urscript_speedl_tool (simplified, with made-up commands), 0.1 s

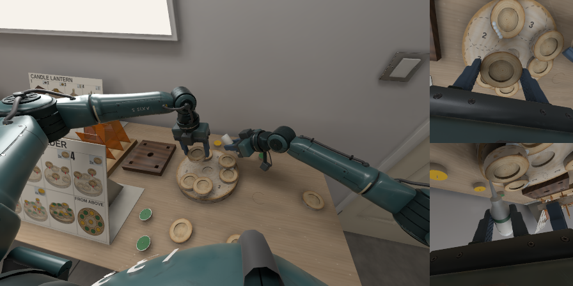R 60 419 449, -61 60 53, -66 0 -75, 28. L -66 418 408, 10 99 1, 97 -10 -22, 69. Base. Head 12 42. Camera 540, 0 67 74, 100 0 0

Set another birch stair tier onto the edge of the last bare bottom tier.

right: speedl(in_tool([0.000, 0.000, 0.000, 0.00, 0.00, 0.00]), a=5)
right: rq_move(254)
left: speedl(in_tool([0.095, -0.092, 0.123, 0.20, -0.07, -0.25]), a=5)
left: rq_move(128)
set_base([0.000, 0.000, 0.00])
set_head([0.00, 0.00])
